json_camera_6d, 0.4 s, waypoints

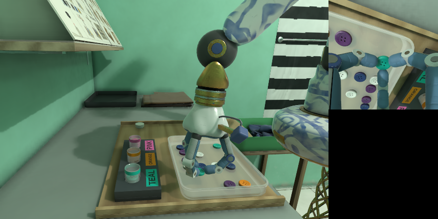R 73 134 431, -10 98 20, -99 -12 6, 19, tips 0 -18 132, 15 9 132, -15 8 132. Base. Camera 1092, 2 -96 -28
{"arm": {"position": [0.073, 0.134, 0.431], "rotation": [-0.079, 0.189, -0.979, -0.992, -0.115, 0.058], "gripper": 0.019, "thumb": [0.000, -0.018, 0.132], "index": [0.015, 0.009, 0.132], "middle": [-0.015, 0.008, 0.132]}, "base": [0.000, 0.000, 0.000]}

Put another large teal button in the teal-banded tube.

{"arm": {"position": [-0.006, 0.107, 0.412], "rotation": [0.120, 0.249, -0.961, -0.992, -0.017, -0.128], "gripper": 0.005, "thumb": [0.000, -0.016, 0.130], "index": [0.011, 0.006, 0.129], "middle": [-0.011, 0.006, 0.130]}, "base": [0.000, 0.000, 0.000]}
